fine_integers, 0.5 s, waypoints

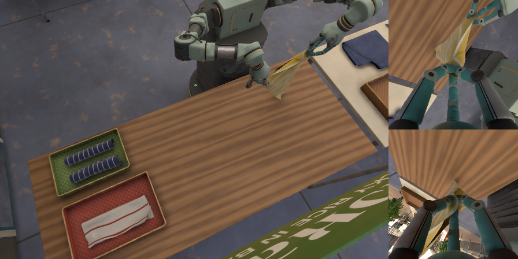R 507 -107 268, 19 43 -88, -98 6 -18, 0, tips 0 -6 148, 7 6 148, -6 6 148. L 521 80 411, -15 -31 -94, -38 -86 35, 0, tips 0 7 148, 7 0 147, -8 -5 149. Base. Camera 933 -688 1203, -34 16 -93, 42 91 1
50736,-10686,26791,-18707,19123,2571,0,0,-588,14796,698,619,14818,-594,625,14821,52148,7958,41075,27356,-5776,-1113,0,0,735,14783,697,-2,14722,-806,-501,14851,0,0,0

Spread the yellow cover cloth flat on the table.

53243,-13810,33771,-19949,20287,-1175,2115,0,1447,13541,-1734,-955,12954,1768,-1022,12930,53968,9046,39040,28103,-4512,-654,2111,0,-1300,13585,-1808,1052,12911,1909,1065,12866,-2,5,0
